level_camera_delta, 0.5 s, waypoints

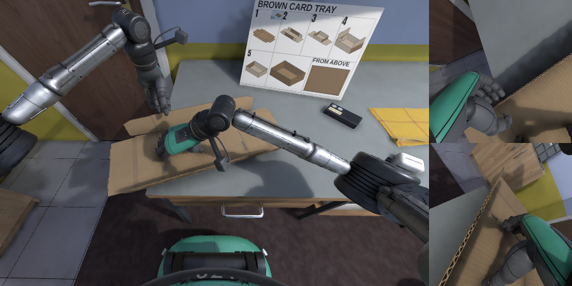R -99 423 248, -8 96 25, -97 -2 -23, 96, tips 15 -12 122, 21 106 124, 4 106 125, -13 107 121, -28 104 102. L -153 353 369, 16 81 -56, 23 -58 -78, 38, tips 15 -21 124, 21 -73 125, 4 -74 125, -12 -73 122, -28 -75 109. Base. Head 0 44. Camera 1218, 0 82 57, 100 0 0

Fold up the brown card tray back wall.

R500506502499500502500t501504501i500500500m500499500r500499500l500500501 L479485520512516502508t500503500i500496500m500497500r500496500l500496500 B500500500
